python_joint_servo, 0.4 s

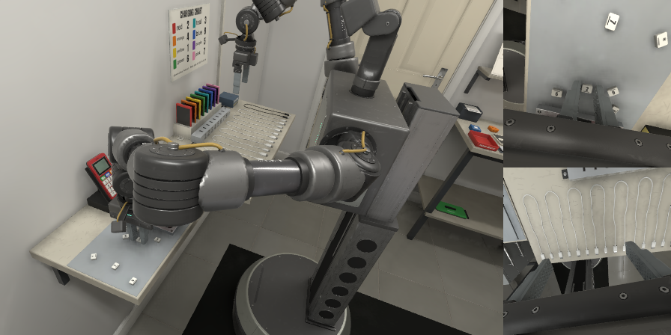R joints 162 12 -147 120 -30 47 -173, 422 -178 276, 0 0 -100, 0 -100 0, 110. L joints 106 44 -119 99 -71 9 51, 527 357 17, 0 0 -100, 100 -5 0, 20. Torso joints 674. Base. Camera 208 790 645, 10 -80 -59, -97 -22 14
right.servo_j([2.820, 0.207, -2.558, 2.088, -0.515, 0.817, -3.011])
right.gripper.move(0.110)
left.servo_j([1.849, 0.763, -2.073, 1.731, -1.240, 0.151, 0.892])
left.gripper.move(0.020)
torso.move(0.674)
base.move(0.000, 0.000, 0.000)

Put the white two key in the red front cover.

left.servo_j([1.848, 0.764, -2.073, 1.732, -1.238, 0.149, 0.892])
left.gripper.move(0.011)
